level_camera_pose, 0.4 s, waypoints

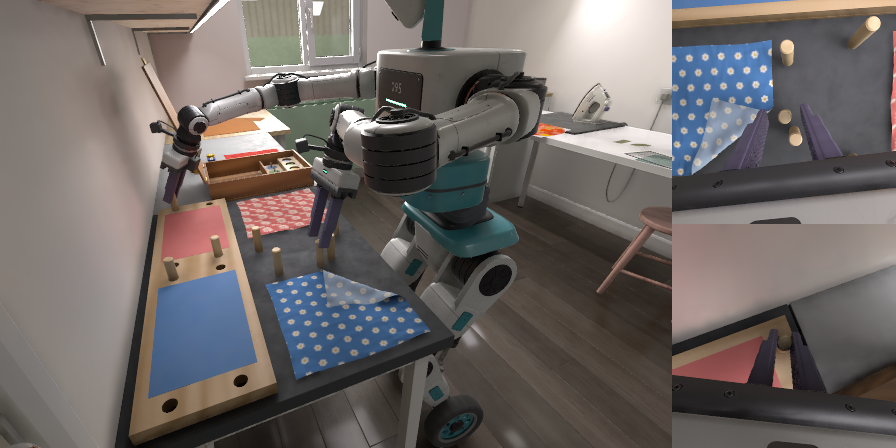R -513 406 929, -49 87 6, 12 0 99, 18. L -51 394 652, -27 95 -15, -47 0 88, 46. Base. Camera 475, -1 49 87, 100 3 0
R372601482451587506512500599018 L487599413473595485453500588046 B500500500

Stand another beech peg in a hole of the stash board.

R372605482451587506512500599032 L487606413473595486453500588014
